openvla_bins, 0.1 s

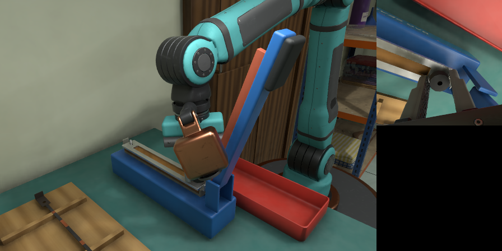R 20 97 580, 10 93 34, 99 -7 -9, 30. Camera 442, 0 -90 -43

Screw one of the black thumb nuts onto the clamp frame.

128 128 128 132 166 142 46
